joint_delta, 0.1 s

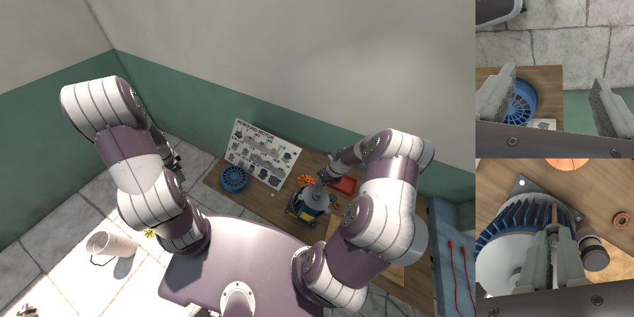R joints 13 30 35 85 0 29 138, 455 -283 202, 0 0 -100, 48 -88 0, 12. L joints 42 6 25 122 1 26 -71, 269 378 297, 0 0 -100, 47 88 0, 80. Torso joints 849. Base. Camera 12 20 914, 55 16 -82, 27 -96 0

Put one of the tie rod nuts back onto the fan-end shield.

R500500500500500501500515 B500500500
